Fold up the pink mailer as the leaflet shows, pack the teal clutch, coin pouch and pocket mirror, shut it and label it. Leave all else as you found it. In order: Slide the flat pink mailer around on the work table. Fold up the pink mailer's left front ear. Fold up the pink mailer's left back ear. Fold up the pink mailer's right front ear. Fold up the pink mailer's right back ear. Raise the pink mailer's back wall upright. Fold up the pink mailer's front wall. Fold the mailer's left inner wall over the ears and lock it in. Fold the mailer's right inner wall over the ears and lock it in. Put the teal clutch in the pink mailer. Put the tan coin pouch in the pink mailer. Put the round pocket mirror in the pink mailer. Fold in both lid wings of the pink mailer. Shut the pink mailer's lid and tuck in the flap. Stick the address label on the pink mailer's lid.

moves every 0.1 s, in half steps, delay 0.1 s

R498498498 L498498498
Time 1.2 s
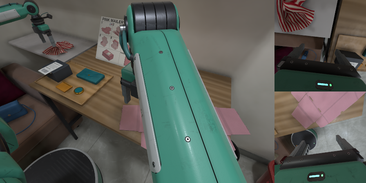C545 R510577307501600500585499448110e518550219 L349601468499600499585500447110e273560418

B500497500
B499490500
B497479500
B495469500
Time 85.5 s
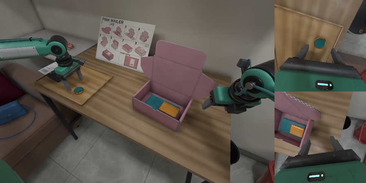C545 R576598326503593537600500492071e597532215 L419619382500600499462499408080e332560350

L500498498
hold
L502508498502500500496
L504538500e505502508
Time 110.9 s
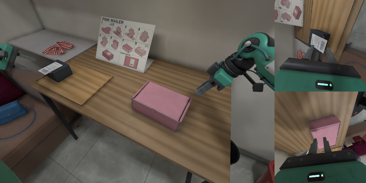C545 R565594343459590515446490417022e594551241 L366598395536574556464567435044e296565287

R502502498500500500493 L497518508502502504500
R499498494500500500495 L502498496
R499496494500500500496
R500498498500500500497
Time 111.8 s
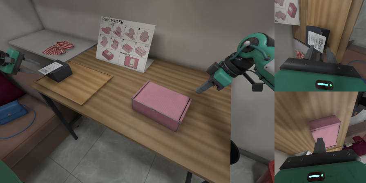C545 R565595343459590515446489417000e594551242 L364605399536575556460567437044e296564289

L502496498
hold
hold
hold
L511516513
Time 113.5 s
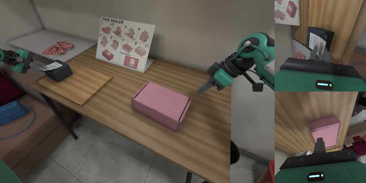C545 R565595343459590515446489417000e594551241 L369609406535575556461567437022e298562298

hold
L500498496
L500498496500500500492e500506502
Le500506502
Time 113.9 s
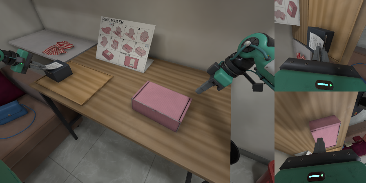C545 R565595343459590515446489417000e594551241 L369608406535574557461567437001e298562298

L500496496
hold
hold
hold
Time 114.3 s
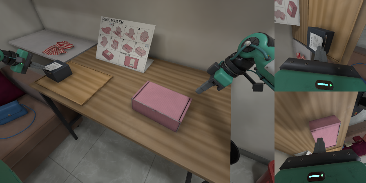C545 R565595343459590515446489417000e594551242 L369609406535574557461567437000e298563297

hold
L502442498
L512390495
R502498496 L544388480502500498500e508504523
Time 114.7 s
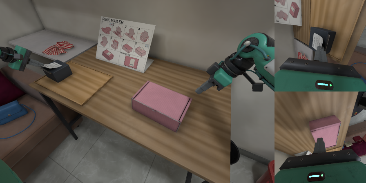C545 R565595343459590515446489417000e594551242 L369597406535574557461567437000e298562298

L582416467e509502535
L607450459504500498500e516496549
L621478454504502498500e516492553
L626488449506502496500e528492566
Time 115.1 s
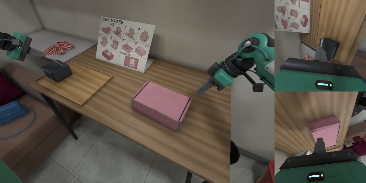C545 R565595343459590515446489417000e594551241 L390586399537572558462569439000e301562307

L626488449
L626490449504502496500
L626490451504502496500
L626492449506500496500
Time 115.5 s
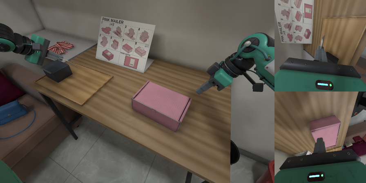C545 R565595343459590515446489417000e594551241 L414584390539570560463572441000e306560320

L626494449
L624494449504502498500
L626494451506502496500e618476609
L624498451e629472602
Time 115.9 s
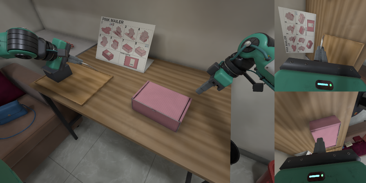C545 R565595343459590515446489417000e594551241 L445583379541566563465575444000e330555349

L624496449504502498500
L624498449504502498500
L626498449506500496500
L624500449
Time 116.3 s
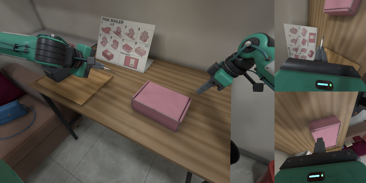C545 R565595343459590515446489417000e594552241 L472583369542563565466578447000e363551367

L624502449504500498500e665488534
L624504449504502498500
R494498502 L624504449504502498500
R474494524 L622506452504502498500
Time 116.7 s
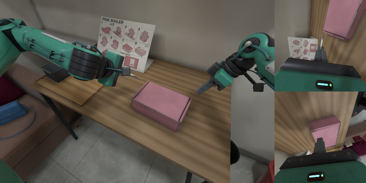C545 R565595343459590515446489417000e594551242 L499584359543561567467579449000e398550372

R450490548 L622506452504502496500e639500482
R432494554 L620508452504500496500
R426502548 L615512454504500498500
R423516537 L587532463
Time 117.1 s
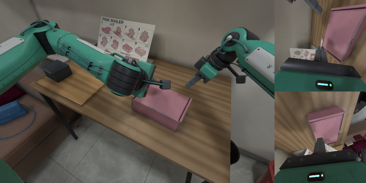C545 R552594353459590515446489416000e589550253 L526586349544558568468581451000e428550366

R426522526 L554550477502502498500
R451514514 L523538490
R480502506
R496498498
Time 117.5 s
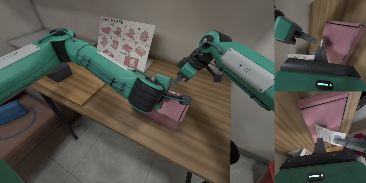C545 R542598357459590515446489416000e586552258 L534593346545557569469582452000e436555363

hold
hold
hold
hold
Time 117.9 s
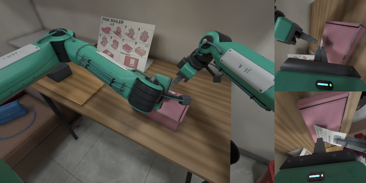C545 R542598357459590515446489416000e586552258 L534593346545557568469582452000e435555364

hold
R498496500 L496498500
R496496500 L494500502
hold
